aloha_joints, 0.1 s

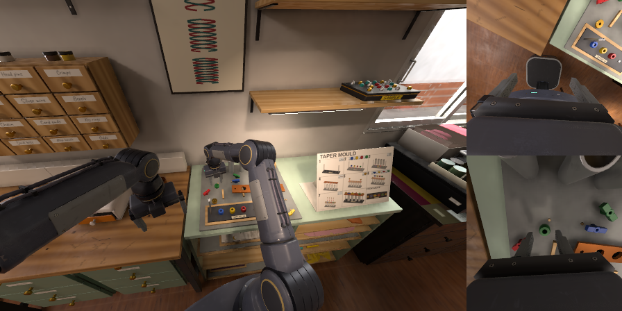R joints 5 57 3 62 -26 62 19, 617 -245 58, 0 0 -100, -17 -99 0, 45. L joints -39 23 -1 97 -16 74 45, 377 21 276, 0 0 -100, 0 -100 0, 110. Torso joints 533. Base. Camera 49 -42 738, 68 -37 -63, -48 -88 0
[-0.687, 0.394, -0.019, 1.688, -0.277, 1.293, 0.777, 1.00, 0.091, 0.996, 0.060, 1.083, -0.453, 1.088, 0.328, 0.41, 0.533, 0.000, 0.000, 0.000]

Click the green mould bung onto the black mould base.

[-0.687, 0.394, -0.019, 1.688, -0.277, 1.293, 0.776, 1.00, 0.092, 0.994, 0.058, 1.090, -0.454, 1.079, 0.330, 0.41, 0.533, 0.000, 0.000, 0.000]
